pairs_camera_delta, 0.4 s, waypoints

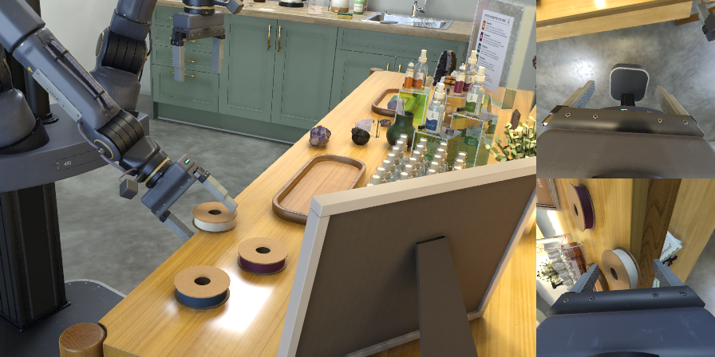R -101 79 1016, 72 69 11, -66 62 42, 97. L -148 -229 1208, -6 91 40, -56 30 -77, 110. Camera 1395, 6 -91 -40

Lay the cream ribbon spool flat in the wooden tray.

R: position x=-18 y=-8 z=-2 rotation rx=-4.3 ry=+6.6 rz=-24.5 grip=-49 | L: position x=+0 y=+0 z=-1 rotation rx=+0.0 ry=+0.0 rz=-0.1
